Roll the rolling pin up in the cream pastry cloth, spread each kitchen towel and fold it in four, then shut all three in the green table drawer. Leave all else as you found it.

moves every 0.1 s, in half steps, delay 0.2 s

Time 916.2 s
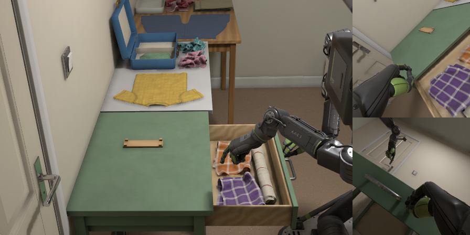C530 R601785657416546472456411486000t515542624i524550625m506549625r490541560l479540555e669738732 L546737575500600500598500481000t532422595i528390621m505460564r490463559l478463554e614690507

R410500505499506507500
R407500505499506507500
R407500505499506507500
R407500505497506506500
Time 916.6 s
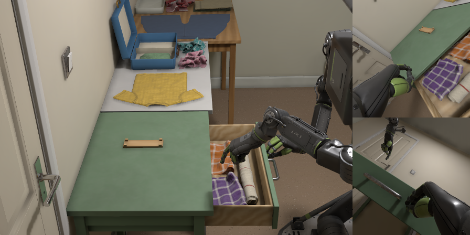C530 R583785657413542475460409488000t515542625i524550625m506549625r490541560l479540555e661742728 L546737575500600500598500481000t532422595i528390621m505460564r490463559l478463554e614690507

R408500507499506504500
R410498505500506506500
R410498505499508507500
R410498505497508509500
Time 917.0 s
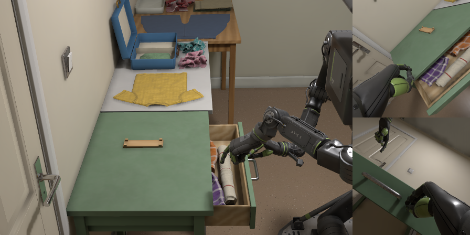C530 R564786657410538478464407491000t515542625i524550625m506549625r490541560l479540555e651745723 L546737575500600500598500481000t532422595i528390621m505460564r490463559l478463554e614690507

R412500505499506507500
R421500505499504504500m500501500
R435498504499504501500t500504498
R449498504
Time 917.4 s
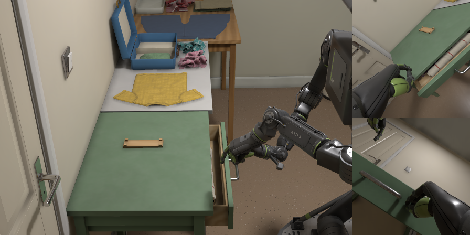C530 R545786658407532482469405494000t515541625i524550625m506548624r490541560l479540555e638748714 L546737575500600500598500481000t532422595i528390621m505460564r490463559l478463554e614690507

R456498502
R462498502
R468498502
R475498503
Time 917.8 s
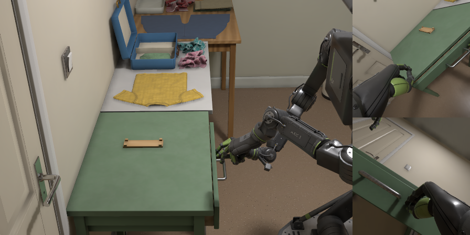C530 R533786658407531483469405495000t515541624i524550625m506549624r490541560l479540555e630748709 L546737575500600500598500481000t532422595i528390621m505460564r490463559l478463554e614690507

R479498502
R482498502
R486498500
R490498502
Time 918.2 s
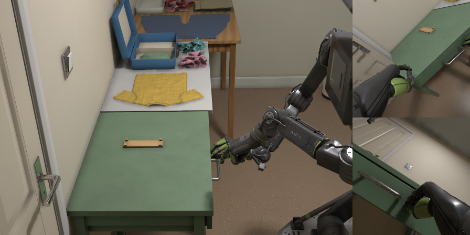C530 R528786659407532483469405495000t515541624i524550625m506549624r490541560l479540555e625747707 L546737575500600500598500481000t532422595i528390621m505460564r490463559l478463554e614690507

hold
R499498501
hold
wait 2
R499498501
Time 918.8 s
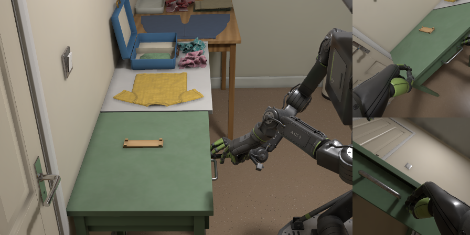C530 R526786659407532483469405494000t515541624i524550625m506549624r490541560l479540555e624746705 L546737575500600500598500481000t532422595i528390621m505460564r490463559l478463554e614690507

R496498502
R493498502
R493498502
R493498502
R493498502
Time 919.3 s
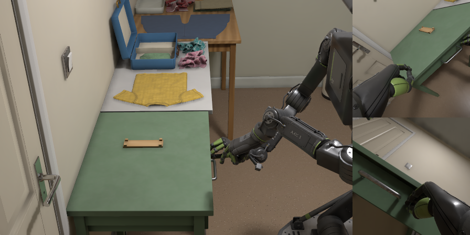C530 R525786659407532483469405494000t515541624i524550625m506549624r490541560l479540555e623746705 L546737575500600500598500481000t532422595i528390621m505460564r490463559l478463554e614690507

R493498502
R493498502
R493498502
R493498502
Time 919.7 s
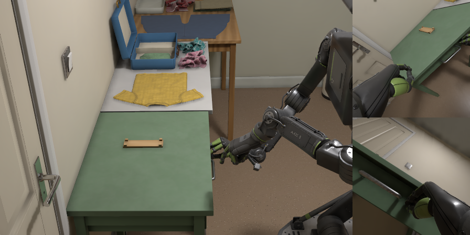C530 R523786659407532483469405494000t515541624i524550625m506549624r490541560l479540555e622746704 L546737575500600500598500481000t532422595i528390621m505460564r490463559l478463554e614690507

R493498502
R494498500
R494498500
R493498502
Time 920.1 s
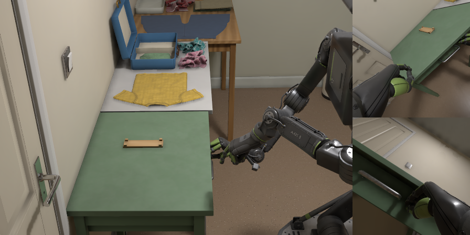C530 R522786659407532483469405494000t515541624i524550625m506549624r490541560l479540555e620746703 L546737575500600500598500481000t532422595i528390621m505460564r490463559l478463554e614690507

R493498502
R493498502499500501500
R490498502
R487500502
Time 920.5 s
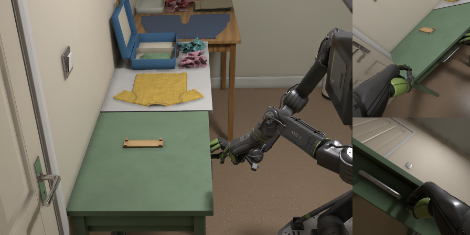C530 R521785659407531483469405494000t515541624i524550625m506548623r490541560l479540555e619745702 L546737575500600500598500481000t532422595i528390621m505460564r490463559l478463554e614690507

R501500501
hold
R499500501
hold
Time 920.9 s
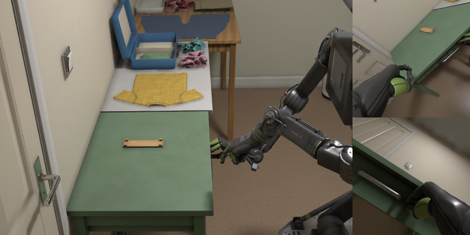C530 R521785659406531483470405495000t515541624i524550625m506549624r490541560l479540555e619745702 L546737575500600500598500481000t532422595i528390621m505460564r490463559l478463554e614690507

hold
hold
R507500501t501503499i499499500m500502501 L504496501
R518498504t500494500i500507501m500510502r500500502l500500501 L507494501
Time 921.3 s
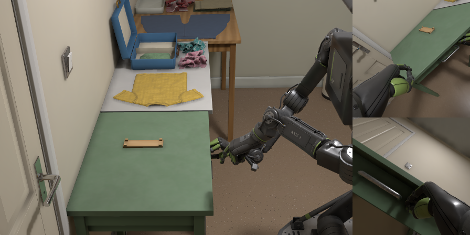C530 R521785659406531483470405495000t515541624i524550625m506549624r490541560l479540555e619745702 L546737575500600500598500481000t532422595i528390621m505460564r490463559l478463554e614690507

R536498506t500482501i501517502m500517502l500500502 L513492501
R553498509t500476501i501525500m500521501 L517490502
R565496510i500519499m500519500r500500502l500500502 L520490502
R571490510 L518490501
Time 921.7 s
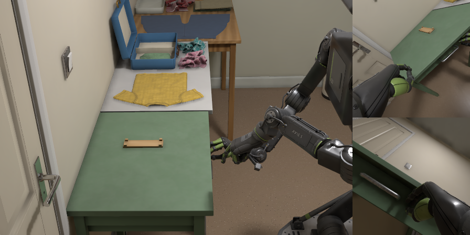C530 R526786659407531483469405495017t515530625i524562627m506562626r490541562l479540557e622746705 L547737575500600500598500481000t532422595i528390621m505460564r490463559l478463554e615689506

R574482512m500505500r500500502l500500502 L513492501
R571478515r500500502 L509494503
R555480511
R537484508r500499501l501499501
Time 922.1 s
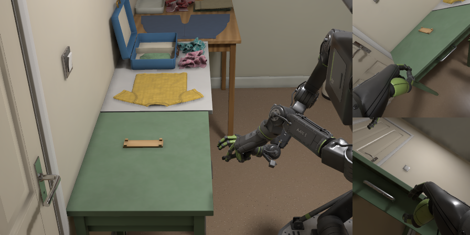C530 R542783662407531483469405495045t515517625i524576625m506577626r490541564l478540559e634747714 L551735575500600500598500481000t532422595i528390621m505460564r490463559l478463554e616688505

R518490504
R506496503501500501500
L501498501
hold
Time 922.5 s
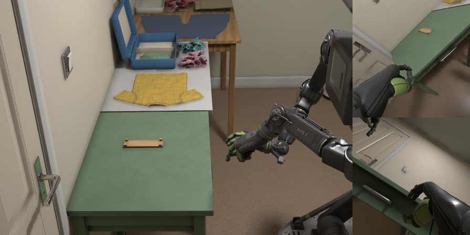C530 R548780663407531483469405495045t515516625i524576625m506577626r490540566l479539560e640746720 L551735575500600500598500481000t532422595i528390621m505460564r490463559l478463554e617688505

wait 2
Lt500502502m500500501
Lt499516516i498501501m500502511r500502504l500500501
Lt494543529i495503502m500490540r500504524l502505512
Lt489568527i494504502m499458556r498474557l500494540
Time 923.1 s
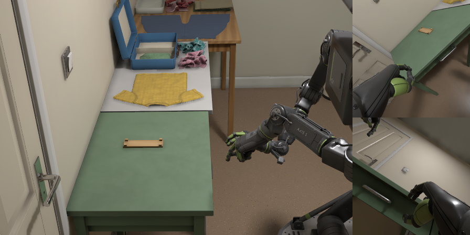C530 R548780663406531483470405494045t515516625i524576625m506577626r490540566l479539560e640746720 L551735575500600500598500481000t532423596i528390622m505460565r490463559l478463554e617688505

Lt486570512i495503502m499435544r497443556l495460551
Lt488549499m499446518r498431531l494434533
Lr500461506l495443505
Lm500491499r500483498
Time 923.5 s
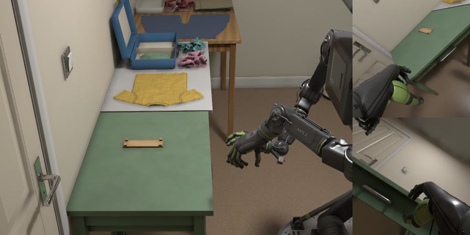C530 R548780663406531483470405494045t515516625i524576625m506577626r490540566l479539560e640746720 L551735575500600500598500481080t520497627i522393624m504410626r488425622l477440606e617688505

Lt499503499r500492499l499491495
Ll499494497
hold
hold
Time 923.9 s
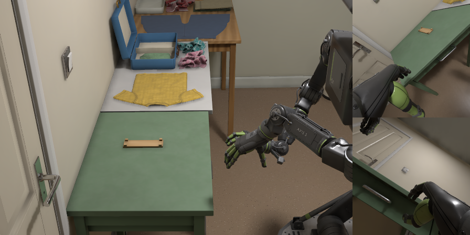C530 R548780663406531483470405494045t515516625i524576625m506577626r490540566l479539560e640746720 L551735575500600500598500481096t515512623i521394624m504394625r488395622l473400605e617688505

hold
hold
hold
hold
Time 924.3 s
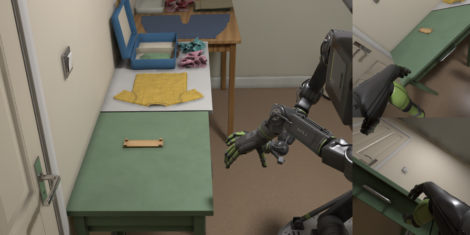C530 R548780663406531483470405494045t515516625i524576625m506577626r490540566l479539560e640746720 L551735575500600500598500481096t515512623i521394624m504394625r488393622l472396602e617688505

hold
hold
hold
hold
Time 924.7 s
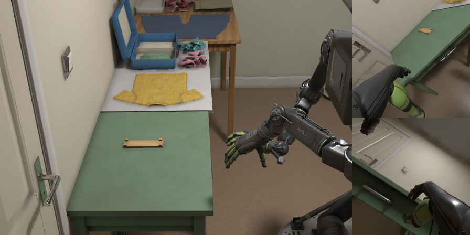C530 R548780663406531483470405494045t515516625i524576625m506577626r490540566l479539560e640746720 L551735575500600500598500481096t515512623i521394624m504394625r488393622l472396602e617688505

hold
hold
hold
hold
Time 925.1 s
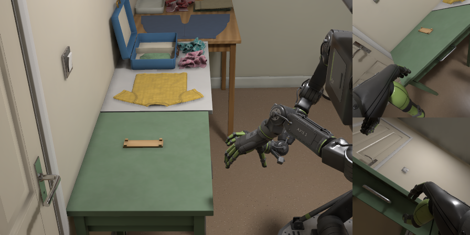C530 R548780663406531483470405494045t515516625i524576625m506577626r490540566l479539560e640746720 L551735575500600500598500481096t515512623i521394624m504394625r488393622l472396602e617688505

done
